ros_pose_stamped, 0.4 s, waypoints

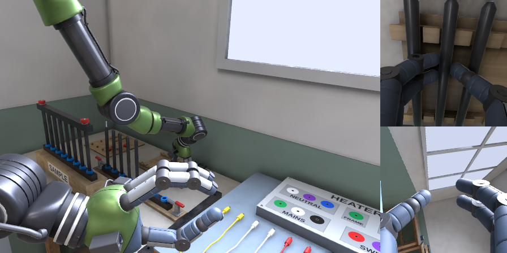R 405 -221 422, 97 0 25, -25 0 97, 30, tips 0 -24 146, 12 23 147, -12 23 147. L 419 544 30, 0 0 -100, -71 71 0, 11, tips 0 16 146, 12 -13 146, -12 -12 146. Base. Camera 357 -504 619, 8 94 -34, 100 -8 3
right_pose: {position: {x: 0.4046, y: -0.2207, z: 0.4225}, orientation: {x: 0.433, y: 0.431, z: 0.559, w: 0.561}}
right_gripper: {position: 0.0300}
right_thumb: {thumb_x: 0.0000, thumb_y: -0.0242, thumb_z: 0.1457}
right_index: {index_x: 0.0115, index_y: 0.0229, index_z: 0.1467}
right_middle: {middle_x: -0.0115, middle_y: 0.0229, middle_z: 0.1467}
left_pose: {position: {x: 0.4188, y: 0.5437, z: 0.0301}, orientation: {x: -0.383, y: 0.924, z: -0.002, w: 0.001}}
left_gripper: {position: 0.0114}
left_thumb: {thumb_x: 0.0000, thumb_y: 0.0159, thumb_z: 0.1458}
left_index: {index_x: 0.0115, index_y: -0.0128, index_z: 0.1463}
left_middle: {middle_x: -0.0115, middle_y: -0.0125, middle_z: 0.1461}
base: {forward: 0.0000, left: 0.0000, turn_left: 0.000}

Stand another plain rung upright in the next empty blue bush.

right_pose: {position: {x: 0.4047, y: -0.2206, z: 0.4225}, orientation: {x: 0.432, y: 0.431, z: 0.559, w: 0.561}}
right_thumb: {thumb_x: 0.0000, thumb_y: -0.0245, thumb_z: 0.1458}
right_index: {index_x: 0.0115, index_y: 0.0232, index_z: 0.1468}
right_middle: {middle_x: -0.0115, middle_y: 0.0232, middle_z: 0.1468}
left_pose: {position: {x: 0.4183, y: 0.5423, z: 0.0536}, orientation: {x: -0.381, y: 0.925, z: 0.001, w: -0.005}}
left_gripper: {position: 0.0000}
left_thumb: {thumb_x: 0.0000, thumb_y: -0.0078, thumb_z: 0.1323}
left_index: {index_x: 0.0115, index_y: 0.0056, index_z: 0.1379}
left_middle: {middle_x: -0.0115, middle_y: 0.0058, middle_z: 0.1378}
